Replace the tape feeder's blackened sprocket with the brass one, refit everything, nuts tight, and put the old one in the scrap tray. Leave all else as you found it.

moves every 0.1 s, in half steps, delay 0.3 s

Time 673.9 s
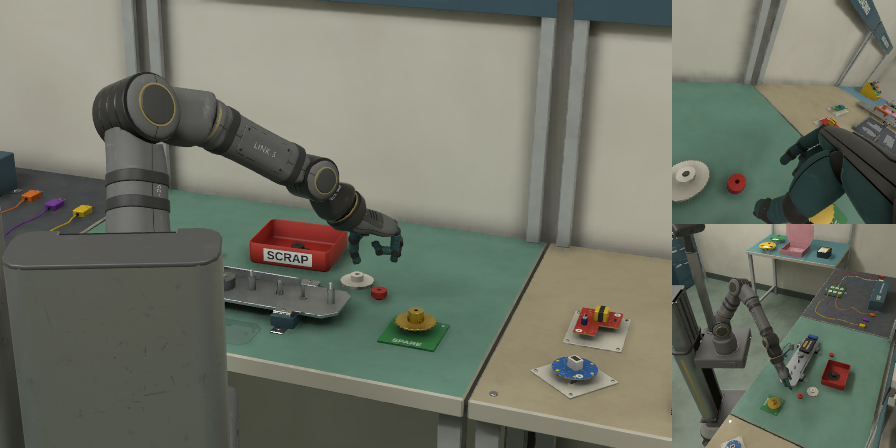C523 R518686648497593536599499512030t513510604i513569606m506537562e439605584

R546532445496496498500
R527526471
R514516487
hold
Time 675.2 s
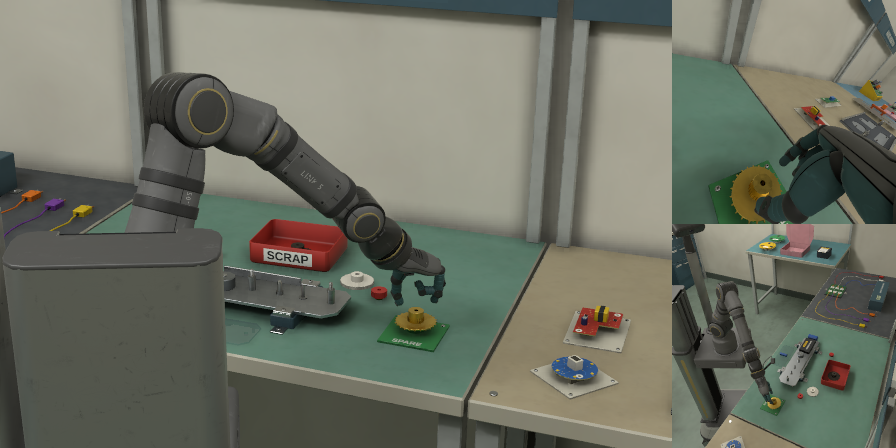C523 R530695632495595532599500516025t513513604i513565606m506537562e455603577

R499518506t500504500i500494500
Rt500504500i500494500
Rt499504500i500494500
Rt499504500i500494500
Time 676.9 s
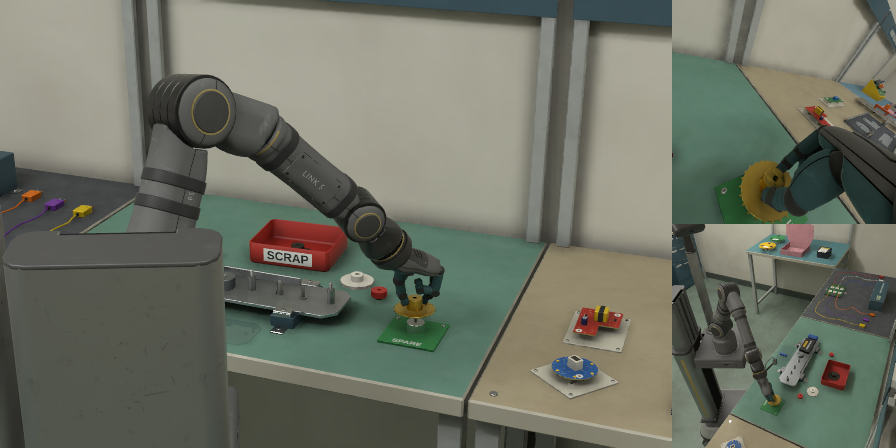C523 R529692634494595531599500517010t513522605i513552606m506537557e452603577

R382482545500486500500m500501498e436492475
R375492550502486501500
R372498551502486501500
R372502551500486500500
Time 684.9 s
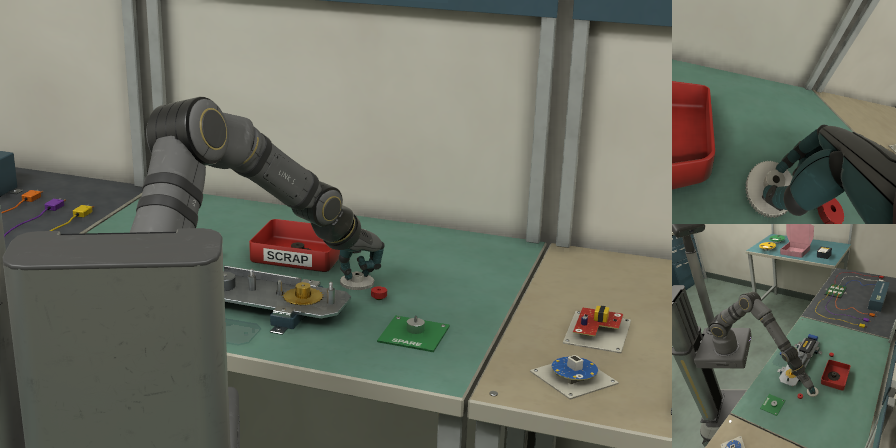C523 R508705679486594532592500540008t513525604i513554605m506537560e450618600

R465408472
R441414454500496500500
R421432441m500500497
R405458428502496501500
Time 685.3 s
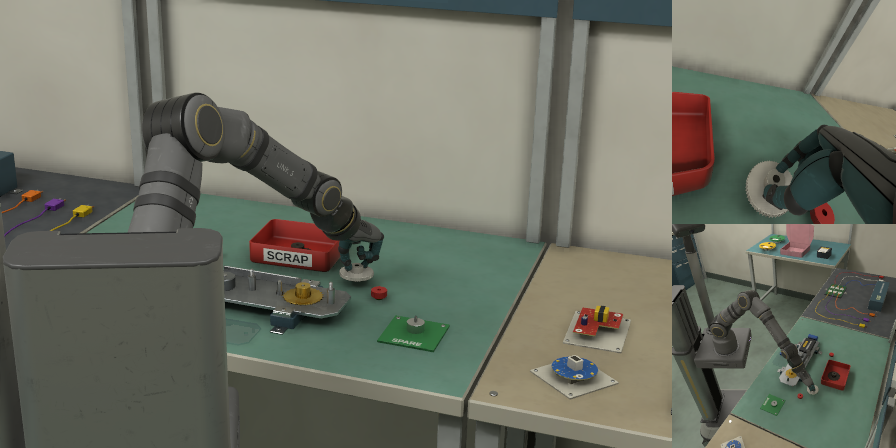C523 R507697677486594532591500541008t513525604i513554605m506537557e446614596

R397480421502496501500
R394498419
R398512424499496502500m500501499
R417524439
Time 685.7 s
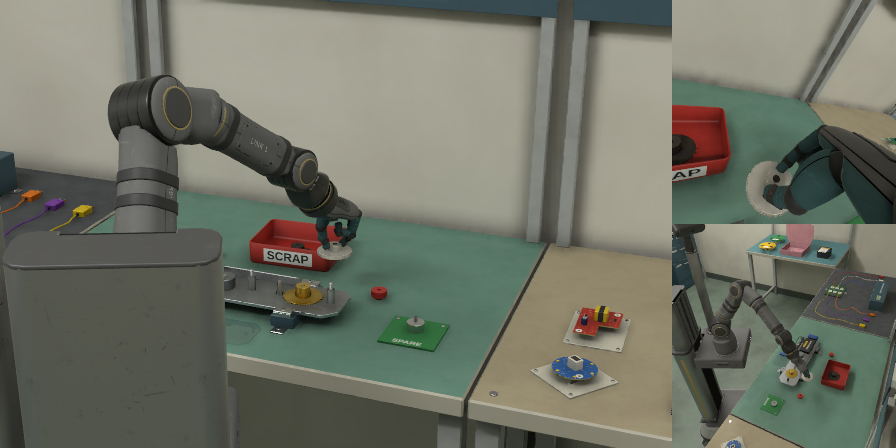C523 R494686668486594532591499542008t513525604i513554605m506537554e436605583

R442532455
R469528474
hold
R495506497
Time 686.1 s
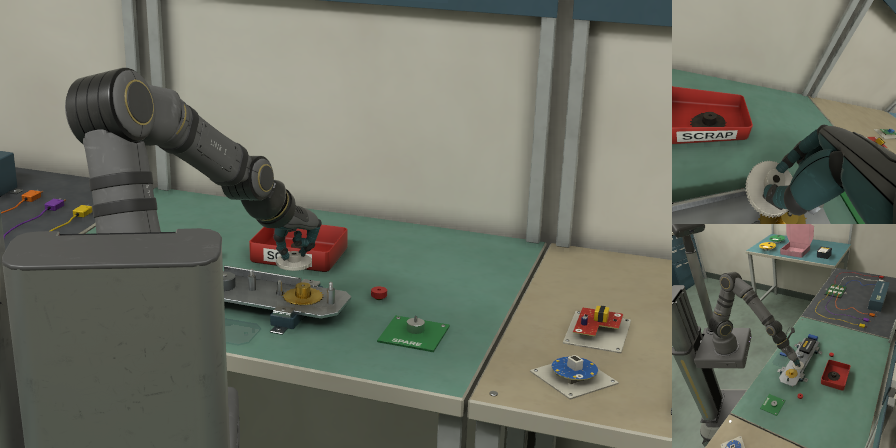C523 R479688657485593532590499544008t513525604i513554605m506538553e428602573

hold
Rt502510497
hold
hold
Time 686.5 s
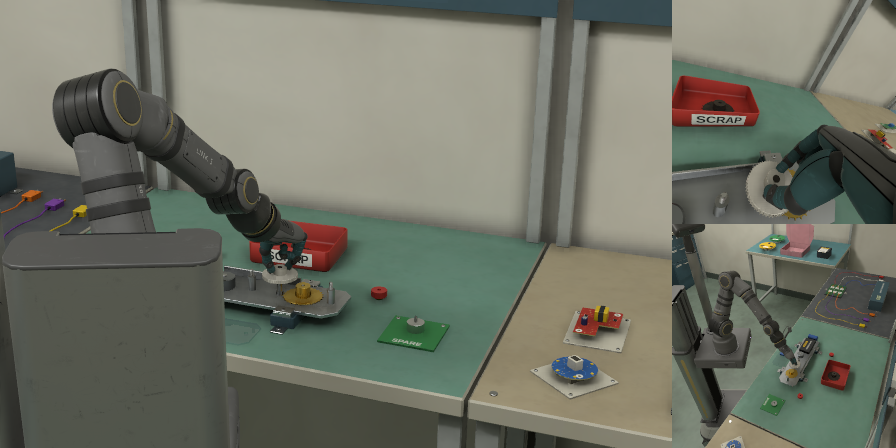C523 R476691655485593532590500544008t513525604i513554605m506538553e427602573

R502504501
R502510501
R502514501
R500514500
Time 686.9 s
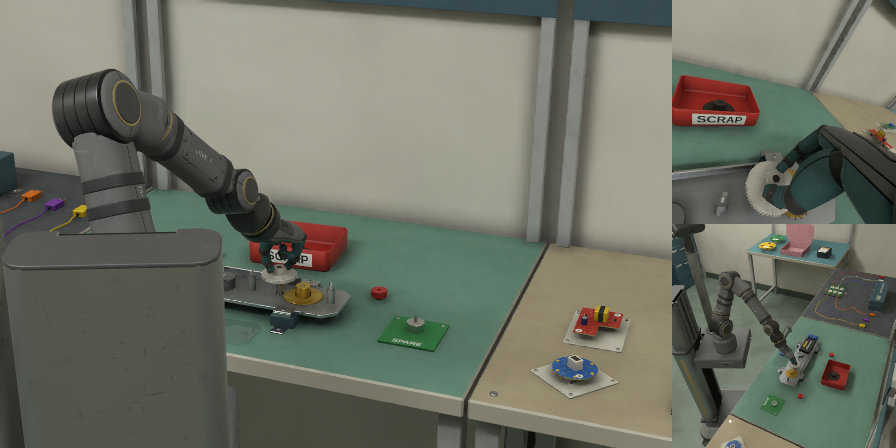C523 R476691655485594532590500544008t513525604i513554605m506538553e427602573

R500514500
R500516500
R500516500
R502516501
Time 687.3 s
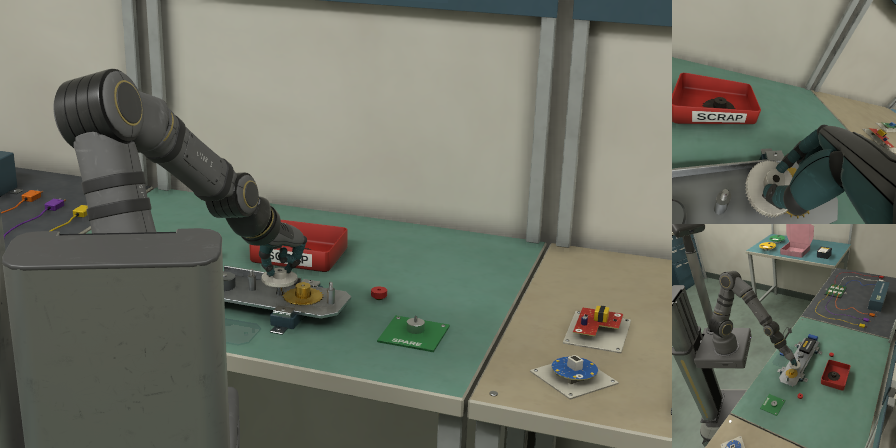C523 R476693655485594532590500544008t513525604i513554605m506538553e427603574

R502514501
R502514501
hold
R500506500
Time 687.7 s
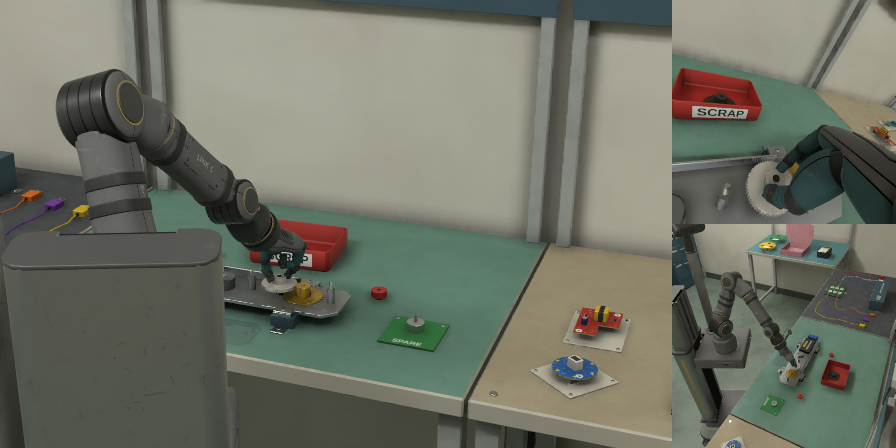C523 R476695655485594532590500544008t513525604i513554605m506538553e428603576

hold
hold
hold
R502500501500498500500t501505499i501495499
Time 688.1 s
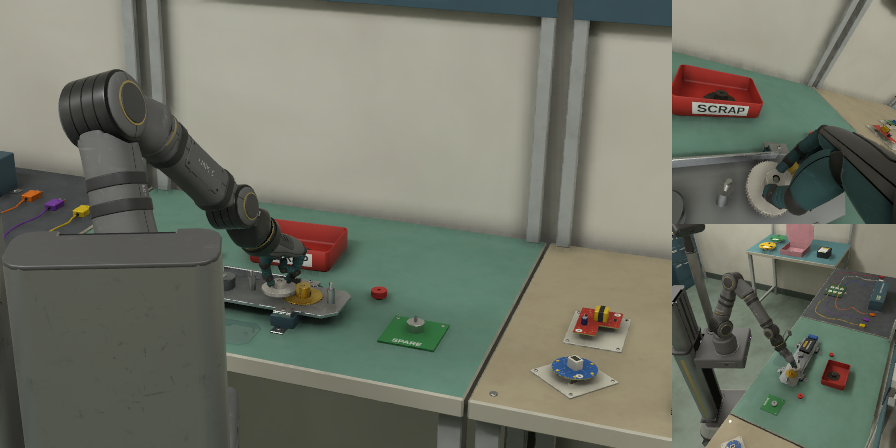C523 R476697655485594532590500544008t513525604i513554605m506538553e428603576

Rt500499500i500499500
R502498501i500501500
R502494501t500499500i500502500
R502476496500506500500t500499500i500502500
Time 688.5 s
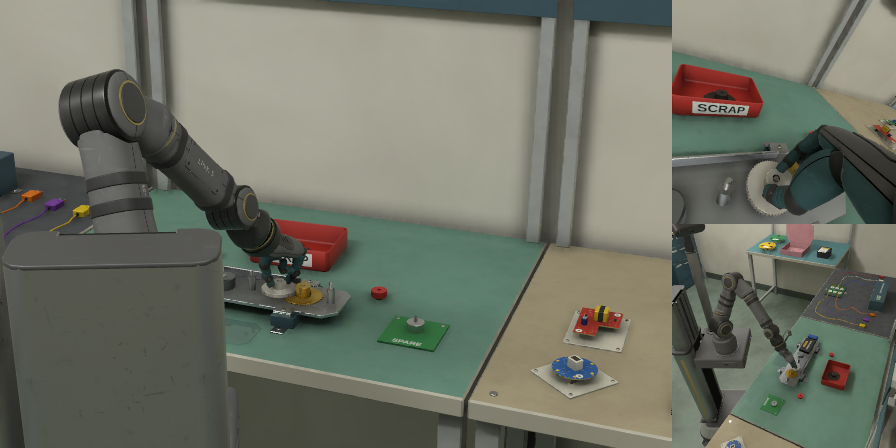C523 R476697655485593532590500544009t513525604i513554605m506538553e428603576

R500458491498512499500t500497500i500503500
R478452474498526499500t500493500i500507500m500499503
R451458460496536500500t500493500m500499506
R429470450497544501500m500499506
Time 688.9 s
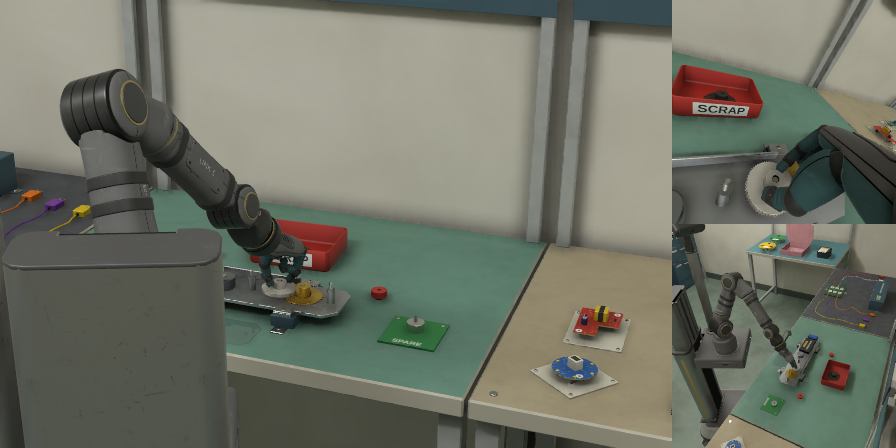C523 R476695655485594532590500544012t513523604i513557605m506538553e426603575

R422480446498550499500t500497500i500502500m500500505e347578442
R420490445498552499500m500500504
R420496445498552499500
R420498445496552500500
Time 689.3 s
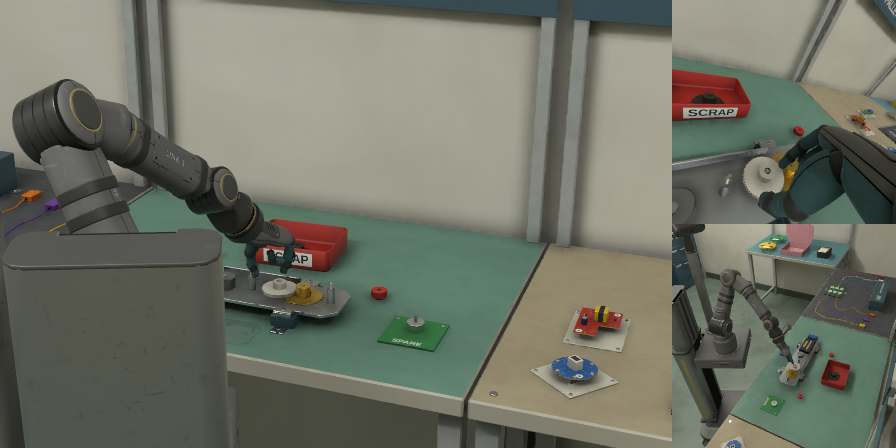C523 R469690648491594532597501526021t513516604i513563605m506536559e407609567

R420504445496552500500
R424516452495552502500
R432534461495550502500
R457550479495542502500
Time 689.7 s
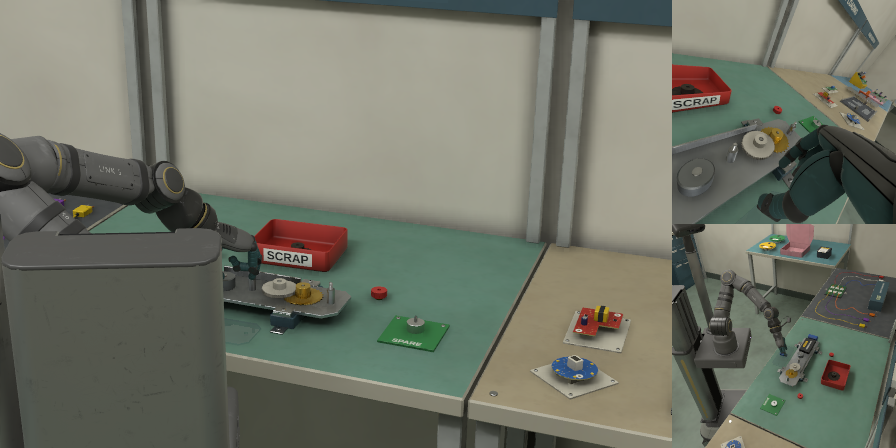C523 R457688640500595532600500498022t513515604i513564605m506536562e389624558

R480558496496534500500
R495544504
R502526505
hold
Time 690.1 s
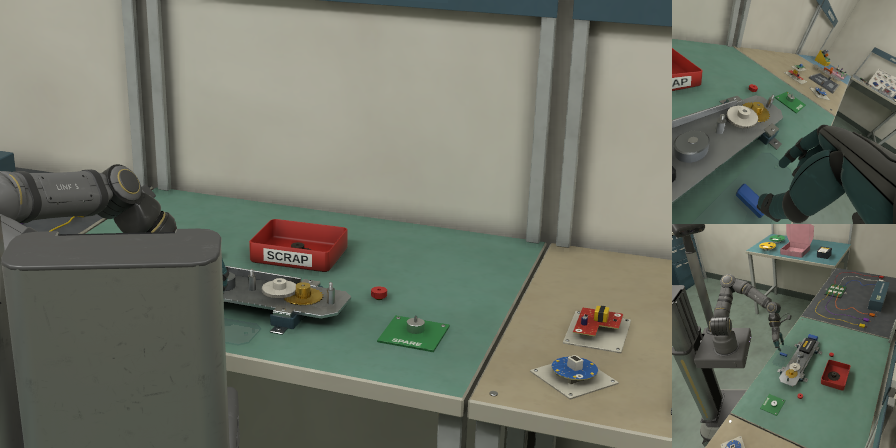C523 R447693634508595530596500473022t513515604i513564605m506536562e383633557

hold
hold
hold
R503512504t500505500i500495500
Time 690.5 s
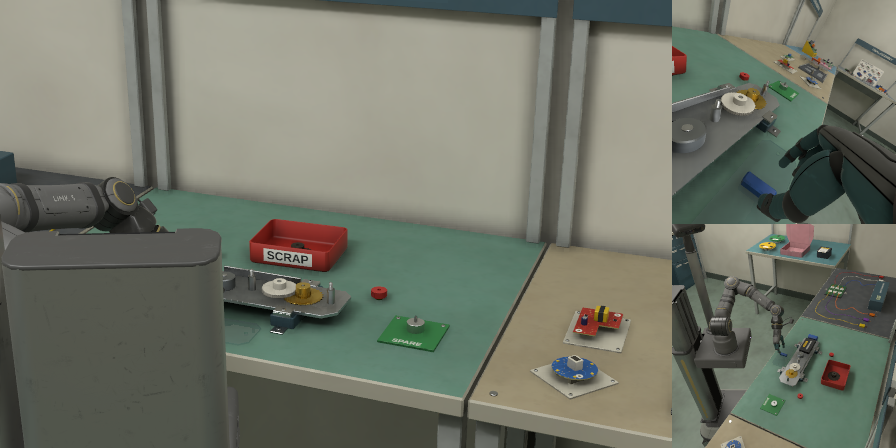C523 R447698635510595528594500467022t513515604i513564605m506536562e383635560

R503524506
R504532509i500495500
R503534511t500504500i500495500
R504530509i500495500
R504524509t500503500i500495500
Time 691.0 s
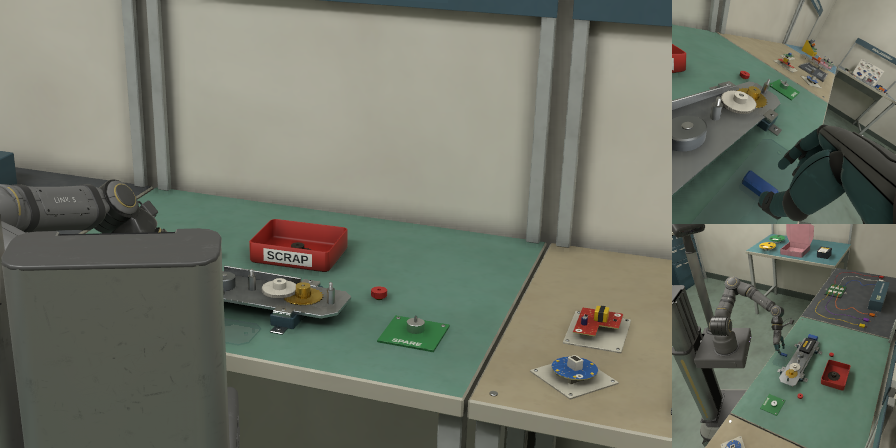C523 R447700635510595528594500467017t513519604i513560605m506536562e382636561

R503516506t499503500i500495500
Rt500504500i501495500
Ri501495500
Rt500504500i500499500
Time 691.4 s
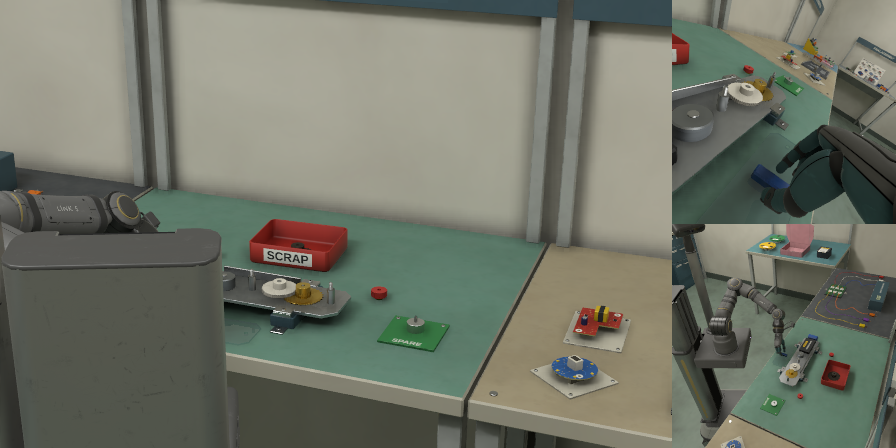C523 R447705637510595528594500467010t513522604i513554605m506536562e382638564

Rt500504500
Rt500499500i500498499
Rt500503499i501493498
Rt501507498i502490497m500500497
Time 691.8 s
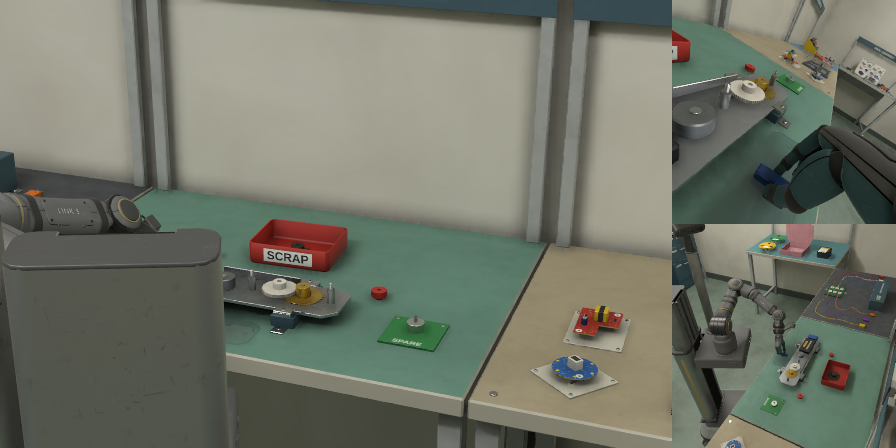C523 R447705637510595528594500467005t513525604i513550605m506536562e382638564

R502496501i501492498
R504476500t501508498
R506450501m500500497
R515418506500502500500
R526396514m500500497
R552394526
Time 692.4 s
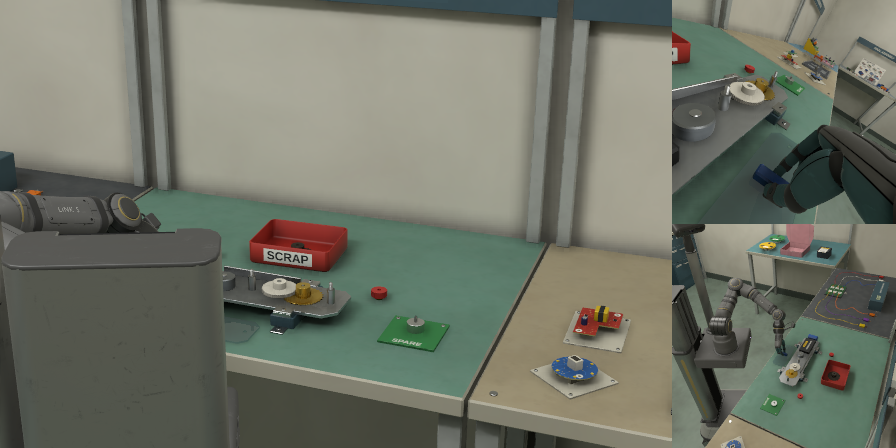C523 R448702637510595528594500467004t513526604i513548605m506537559e382637563

R576404537m500500497
R600432547501502498500
R614460555
R622486560503502499500m500501498
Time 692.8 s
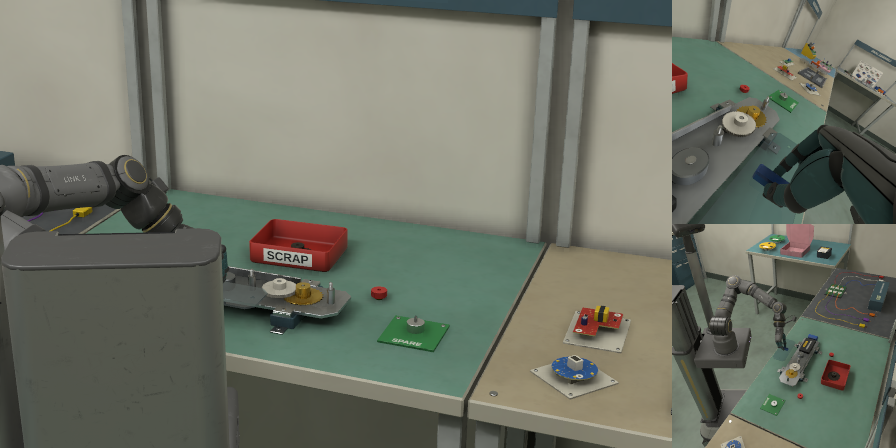C523 R454687640510595528594500466004t513526604i513548605m506537555e386631566

R619502558
R598518546503500499500
R570530534
R540530519
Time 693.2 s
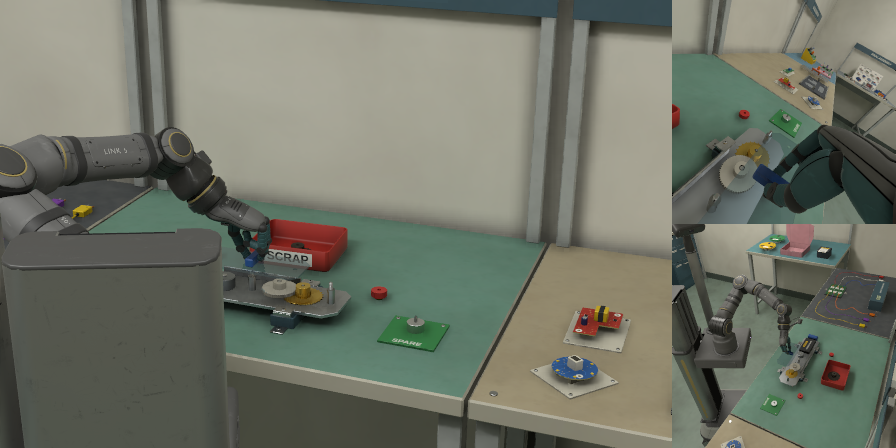C523 R472682649511595528594500465004t513526604i513548605m506538553e394627581

R520524509
R507516504
R504512502
R502510501
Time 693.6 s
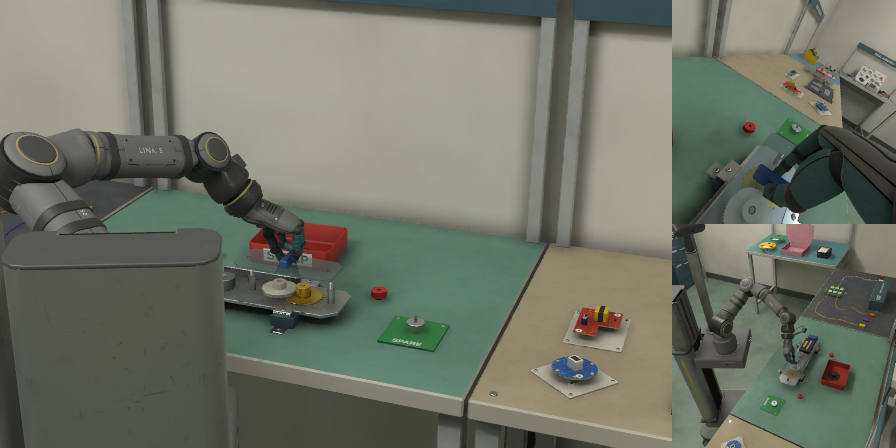C523 R481686653511595529594500465004t513526604i513548605m506538553e399628588

hold
R500504500
hold
hold
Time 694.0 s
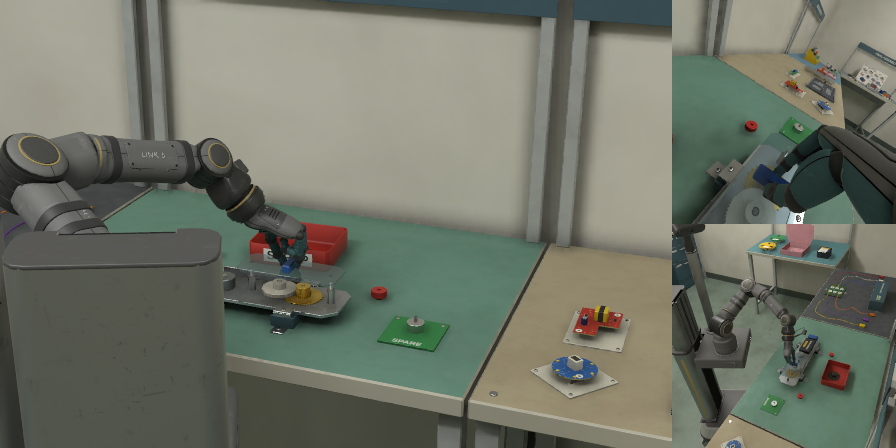C523 R481688653511595529594500465004t513526604i513548605m506538553e399629589

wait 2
R503504499500502500500
R503508499499502497500
R503512499
R501512498
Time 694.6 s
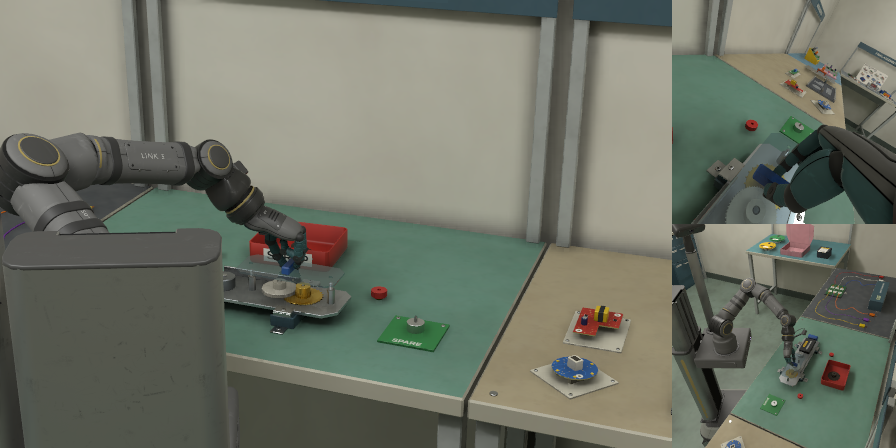C523 R481689653511595529594500465004t513526604i513548605m506538553e399629589

R501514498500502500500
R501514498
R502516501
R502514501
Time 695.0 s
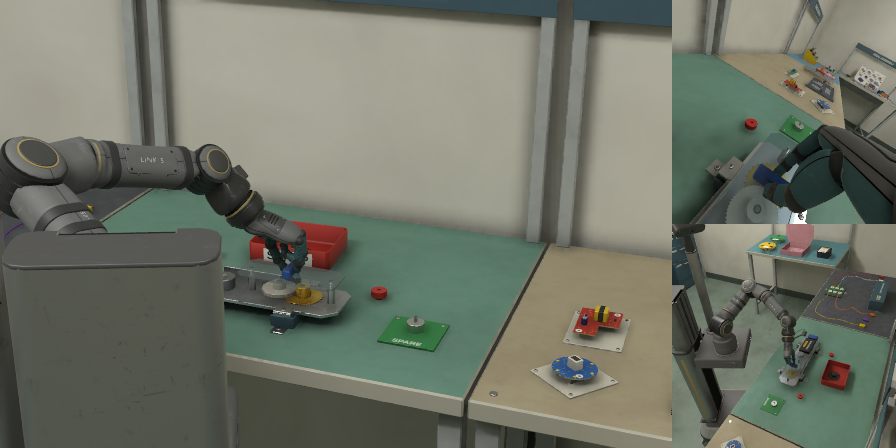C523 R481691653512595529593499465004t513526604i513548605m506538553e398630590

R502510501
hold
hold
hold
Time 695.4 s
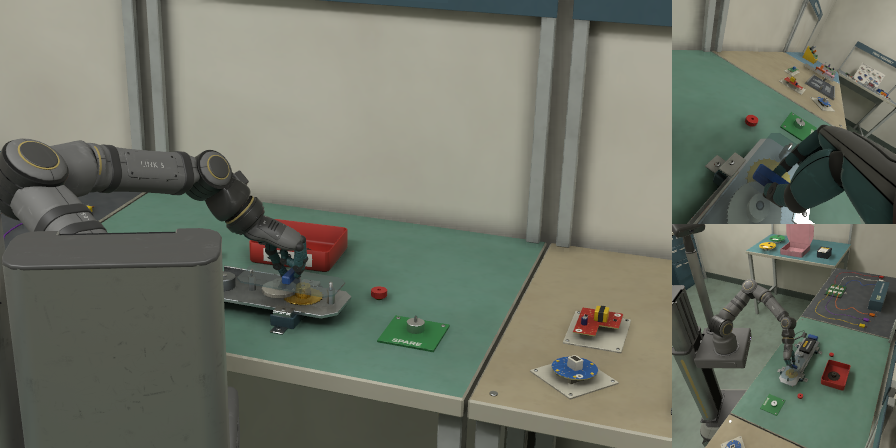C523 R481693653512595529593499464004t513526604i513548605m506538553e398631590

R502500501500498500500t501506498i501495498
Rt500502500i500498500
Rt500499500i500501500
R500494500500498500500t500499500i500501500
R495478504498496499500t500498500i500502500
R487460511496490500500t500498500i500502500
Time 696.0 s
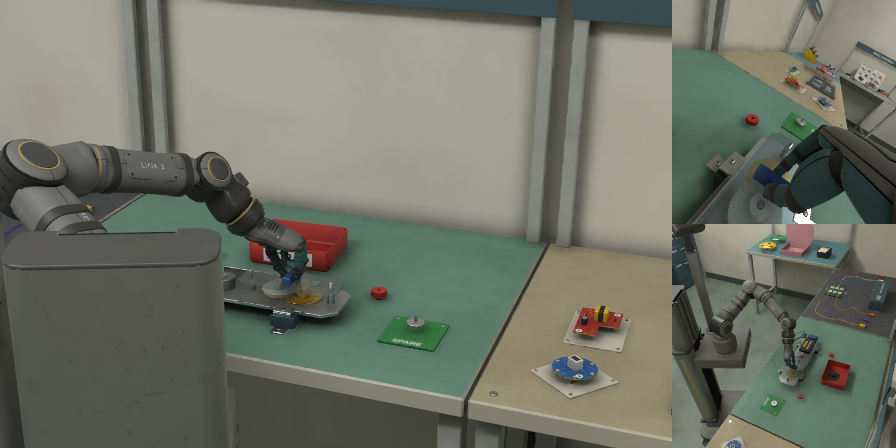C523 R481693653512595529594499465005t513526604i513549606m506538553e398631590

R469454536494478499500t500495500i499507500m500500501
R454458559489466499500t500489500i499512500m500500502
R446470578488458498500t500485500i500516500m500499506
R443480583488454498500i500513500m499500505
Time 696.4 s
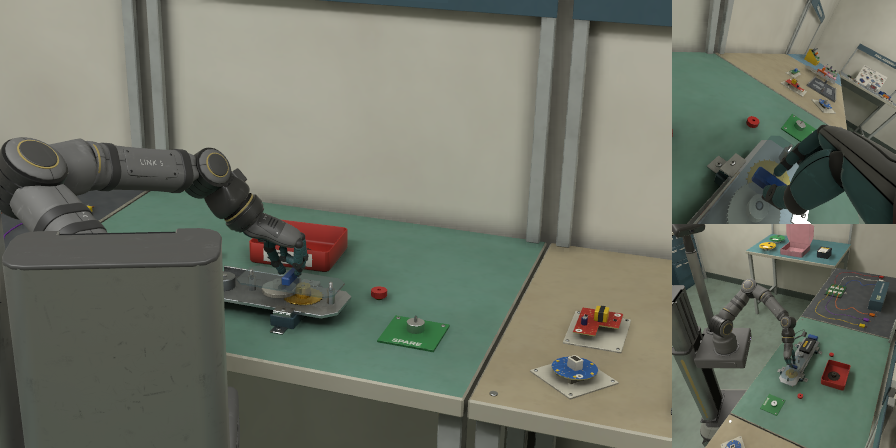C523 R480689654512595528595498468009t513523604i513551606m506538553e398629589

R443488583488452498500t500494500m499500505
R446492582488452498500m500500504
R447494581488452498500m500499504
R448498579488452498500
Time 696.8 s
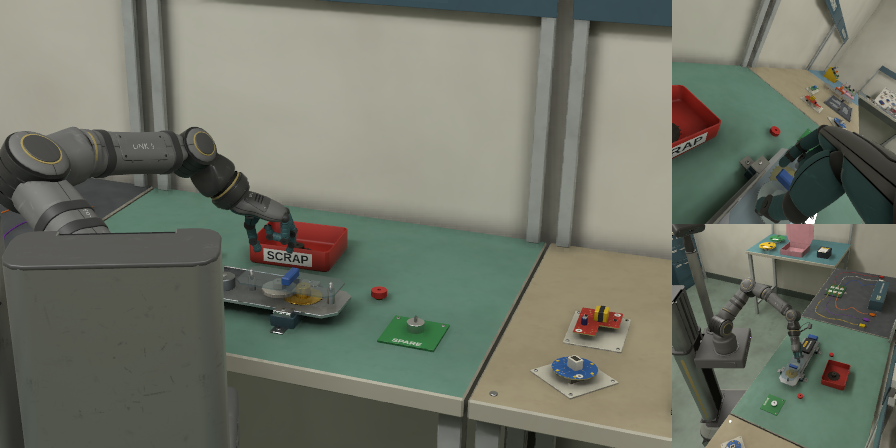C523 R471685665507597524599496489031t513509605i513568606m505537558e400628589

R449500577488452498500m500500501
R451502578488452498500
R451504578488450498500
R448508579487450500500
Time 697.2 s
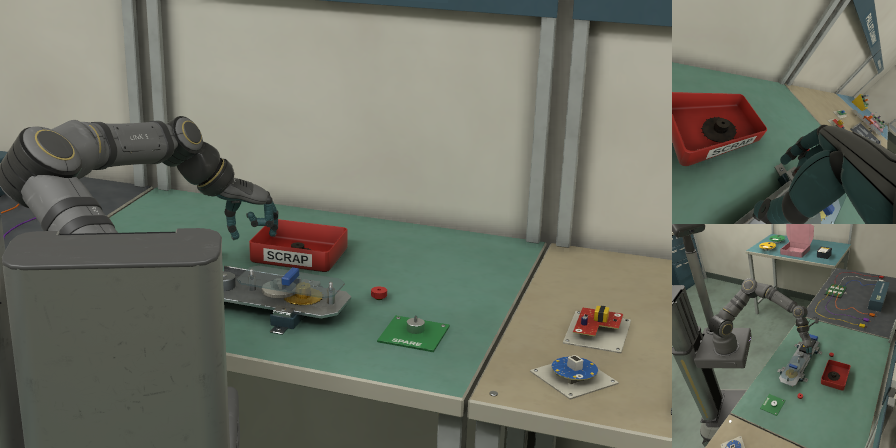C523 R463684677503598518599494516032t513508605i513570606m505536562e404627593

R448512579487450500500
R447520581488452498500
R448534579488452498500
R451550574488454498500
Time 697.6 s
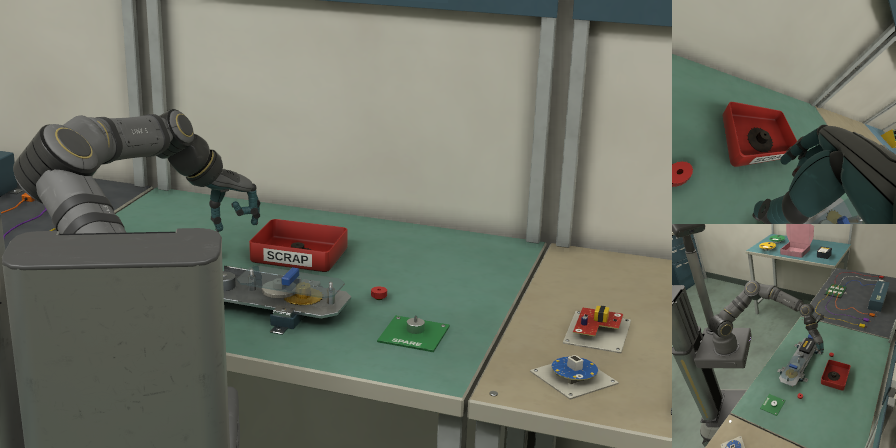C523 R455685690500599510591495542032t513508605i513570606m505537562e409629598

R465560556489460499500
R477562538491470500500
R490544519496482500500
hold
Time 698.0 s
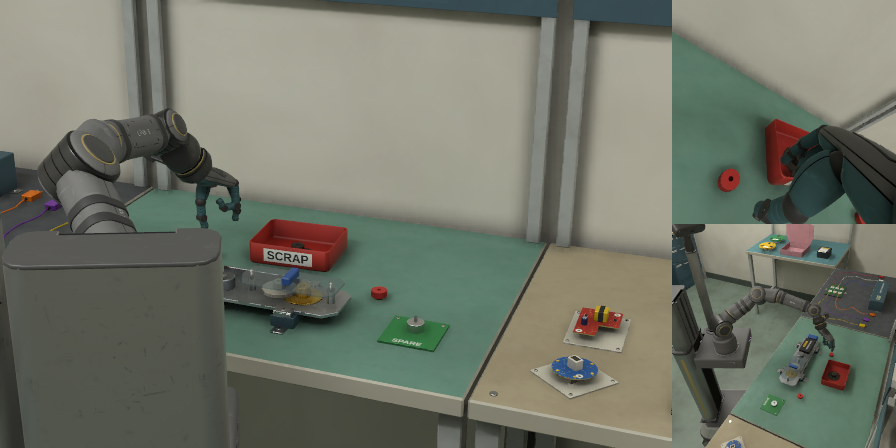C523 R446691702500600503577498564032t513508605i513570606m505537562e414635606

R499510502
hold
hold
hold
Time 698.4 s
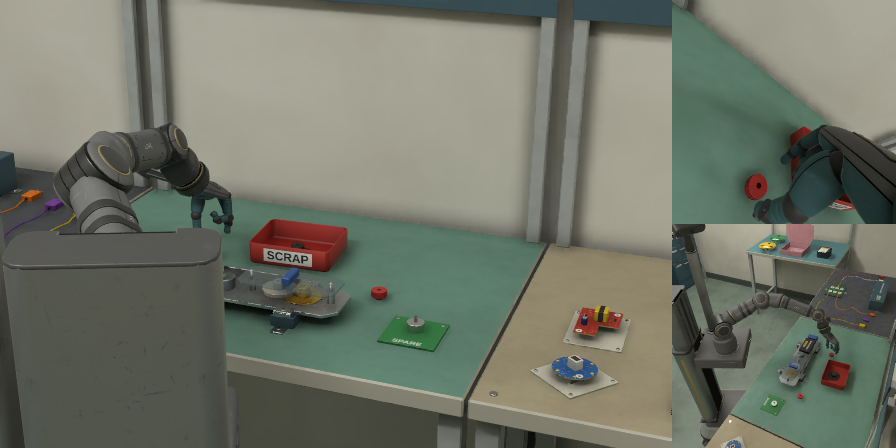C523 R444698705500600500570500571032t513508605i513570606m505537562e416638608

R500510500t500503500i500498500
R500522500t500505500i500496500
R500532500
R500534500t500504500i500495500
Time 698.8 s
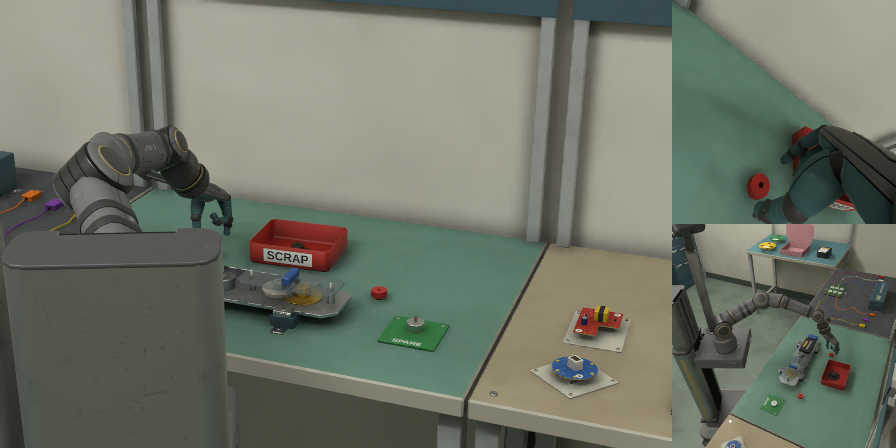C523 R444698705500600500570500572032t513509605i513569606m505537562e416638608

R500532500t500504500i500495500
R500526500t500504500i500494500
R500516500t500504500i500494500
Rt500504500i500493500
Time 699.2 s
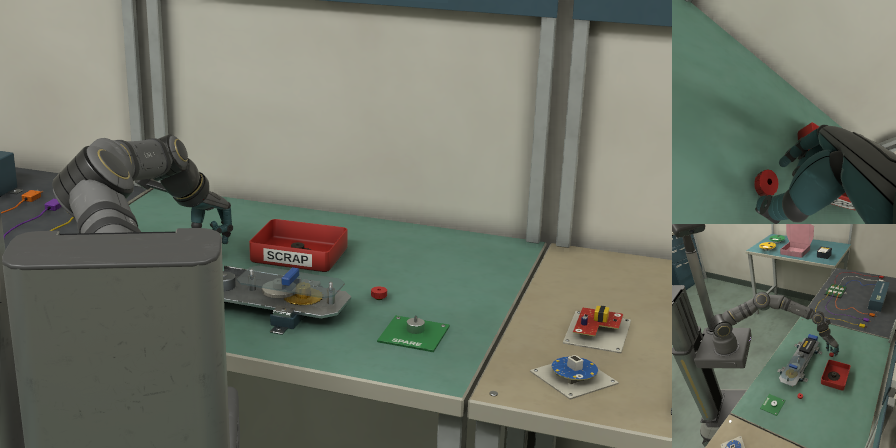C523 R444703705500600500570500572023t513514605i513564606m505537562e415640609

Rt500505500i500493500
R503502499500498500500t500505500i501493500
Rt500505500i501493500
Rt500502499i500496499
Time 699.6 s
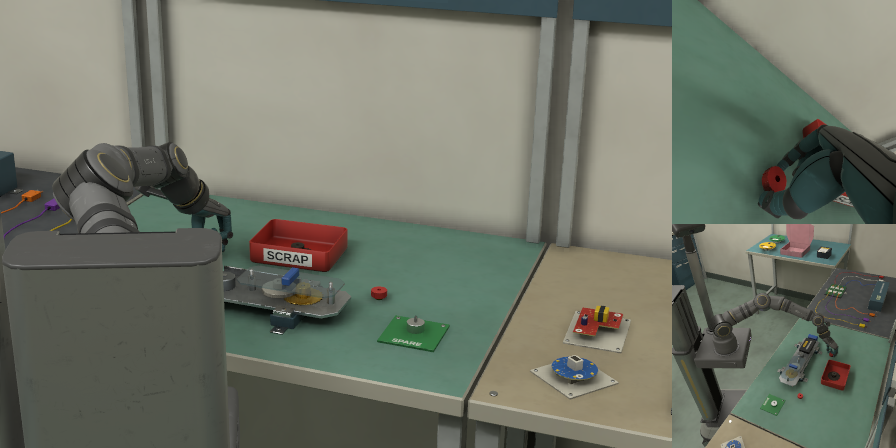C523 R444705705500600500570500572015t513519605i513556606m505537562e415641609

Rt500506498i501493497m500500499
Rt500511497i501489496m500500497
R500496500t501512497
R500476500500494500500m500500497
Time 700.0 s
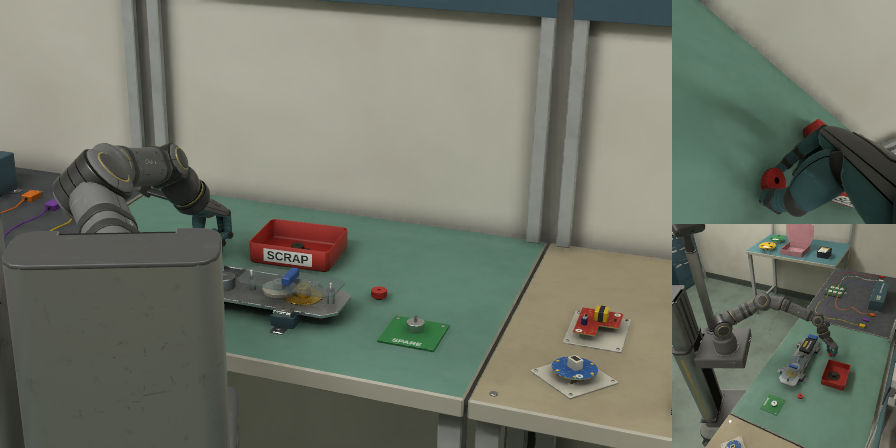C523 R444706705500600500569500572012t513520605i513553606m505537562e415641609

R501454498500488500500i502489497m500500497
R506430489500476500500e508446477
R510418481500464500500e515426467
R517416468500456500500m500500497
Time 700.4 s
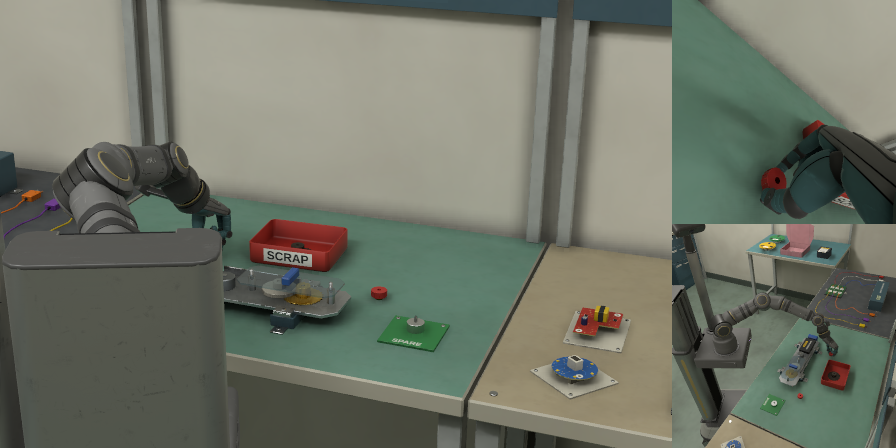C523 R444703705500600500567500574011t513521604i513553605m505537558e415639608

R521424457500454500500
R527438446500452500500
R529452438500452500500m500500498
R531464435500452500500
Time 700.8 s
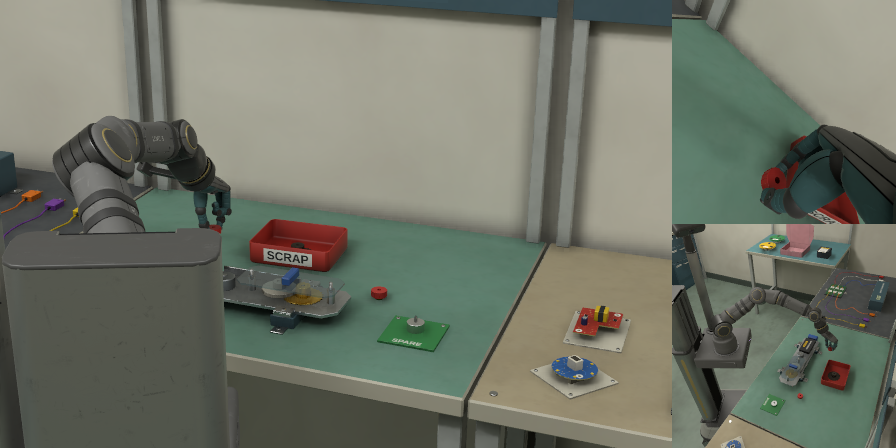C523 R446690701500600500551500586011t513521604i513553606m506537555e419626602

R533474431500452500500
R534484430500450500500
R533490427500450500500
R533494427500450500500
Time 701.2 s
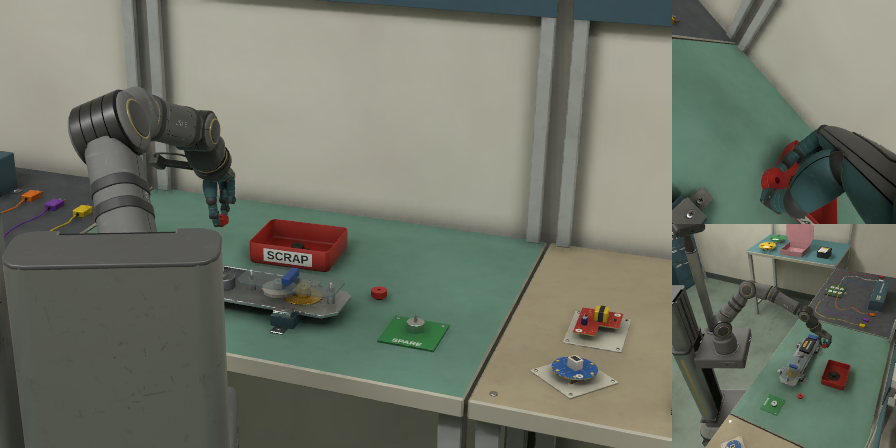C523 R451684691500600500527500596011t513521604i513553606m506537553e428613593

R533496427500450500500
R534500425500450500500
R538502423500450500500
R538508418500452500500
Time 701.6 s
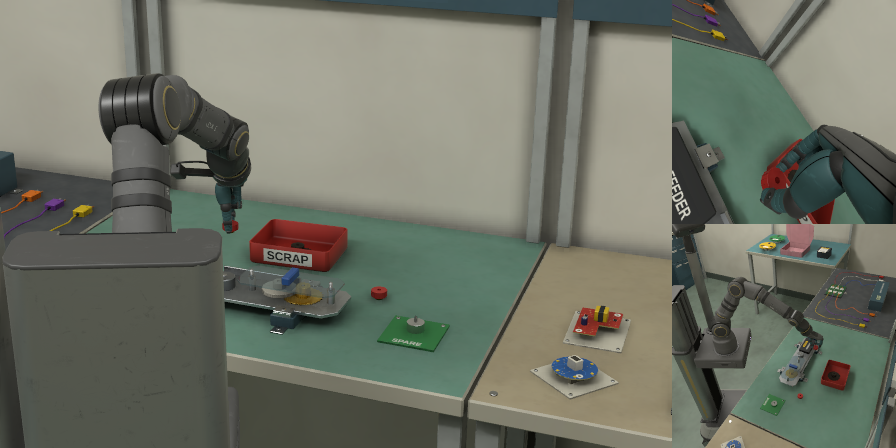C523 R456683679500600501500499600011t513521604i513553606m506537553e440605584

R538514418500454500500
R532524433500460500500
R524532452500470500500
R514528474500480500500
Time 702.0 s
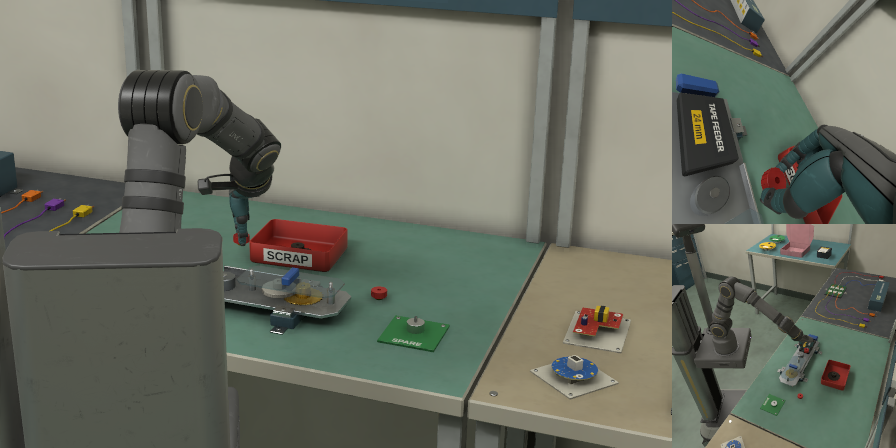C523 R461684667500600501475499597011t513521604i513553606m506537553e446602577

R507518488500490500500
hold
hold
hold
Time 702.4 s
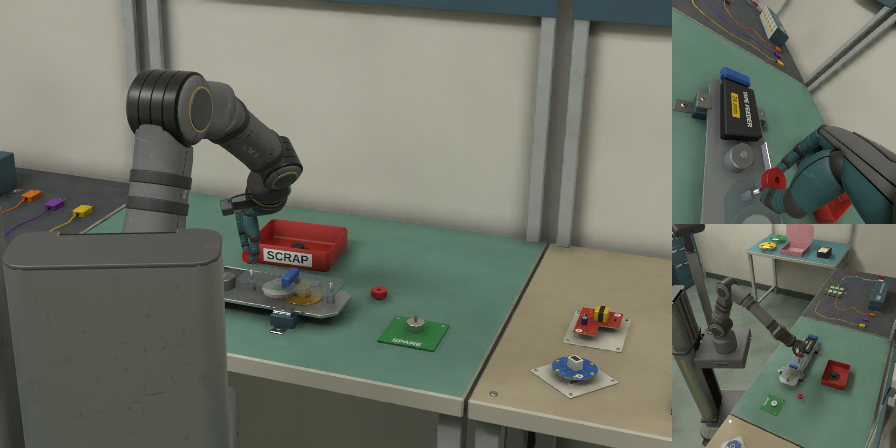C523 R464688661499600501462499592011t513521604i513553606m506537553e449602576

hold
R500502500
R501506498
R501510498
R503512499
R502514501
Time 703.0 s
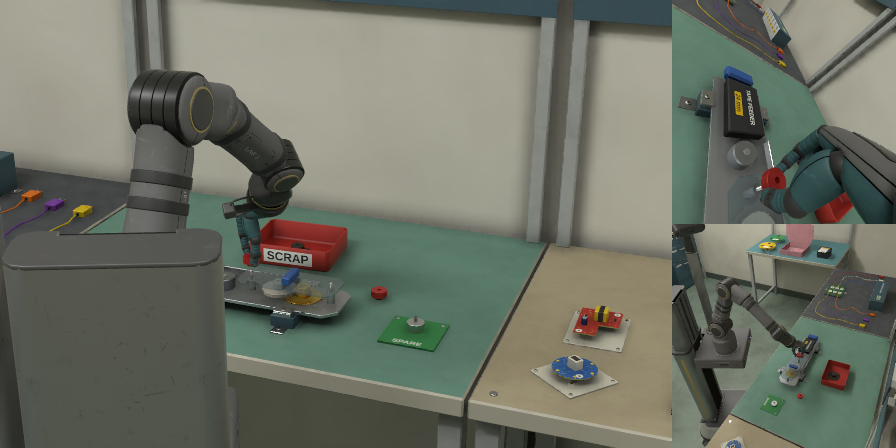C523 R464689660499600501461499592011t513521604i513553606m506537553e449602576

R500514500
R500512500500508500500
R500508500500524500500
R500504500500542500500
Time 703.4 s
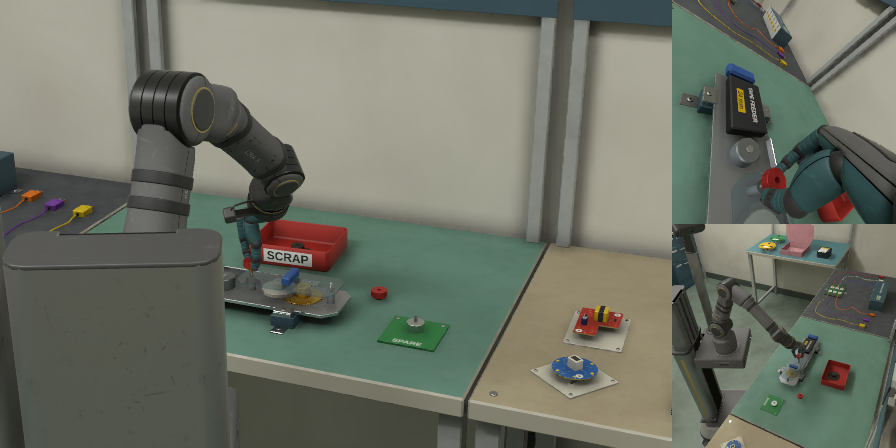C523 R464691660499600501461499592011t513521604i513553606m506537553e449603577

R500500500500556500500
R500500500500562500500
R500502500500564500500
R500500500500564500500t503511498m500501499
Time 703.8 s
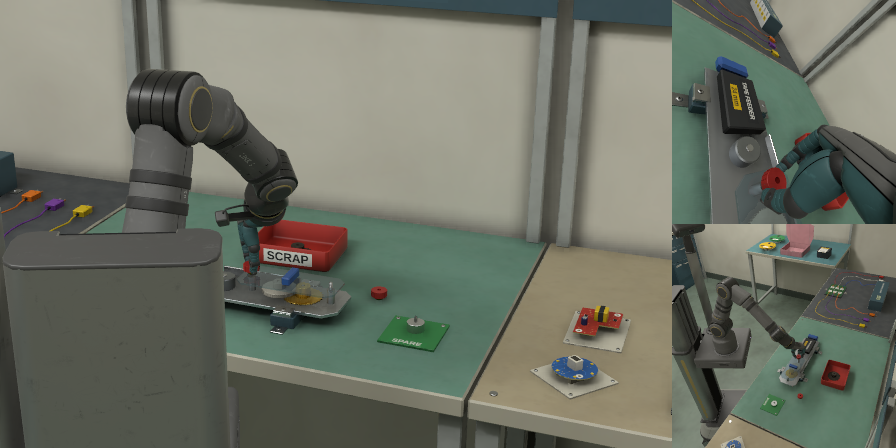C523 R464692660500600501478499598011t513521604i513553606m506537553e447602575

R500500500500564500500
R499500502502556501500
R499500502503538499500
hold
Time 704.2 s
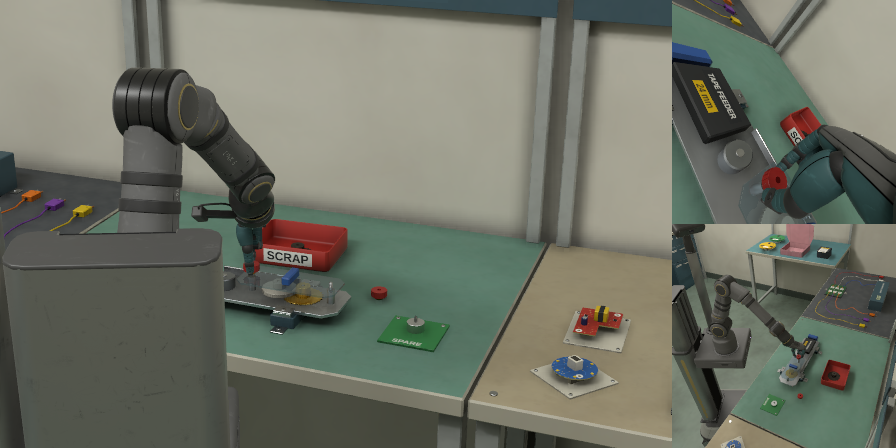C523 R464692660500600500513500599011t513522604i513553606m506538553e443600573

hold
hold
hold
hold
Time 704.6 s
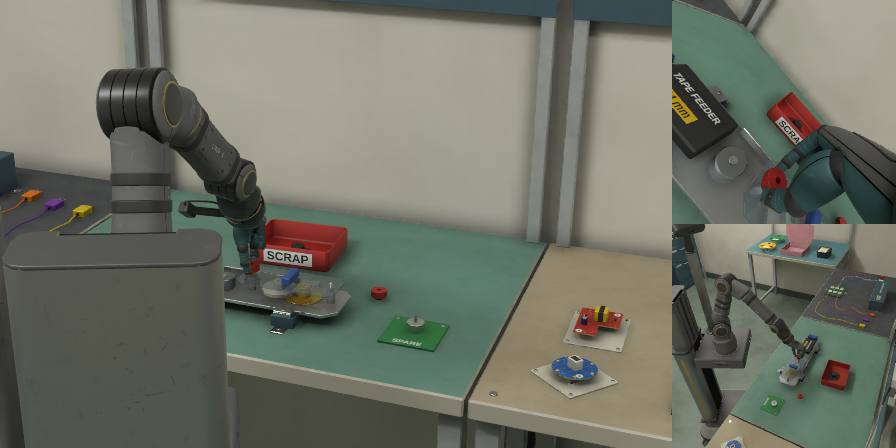C523 R464692660500600502529498596012t513521604i513553606m506538552e439600573

R500498500497498501500t502506499i501493498
R501496498t500501500i500499500
R500496496t500499500i500501500
R497498496497500501500t500498500i500501500
R495500493t500498500i500501500
